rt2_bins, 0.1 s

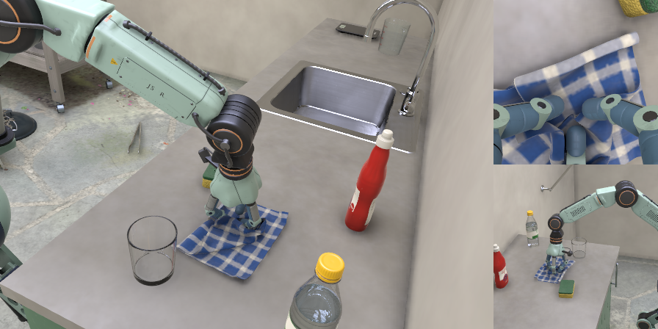R 552 223 927, 0 26 -97, 79 60 16, 20, tips 0 -20 144, 13 8 143, -16 10 144. Camera 759 -344 1469, -28 78 -56, 91 40 11

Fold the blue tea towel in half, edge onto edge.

0 129 130 129 128 128 139 221 128 126 129 130 129 129 126 128 129
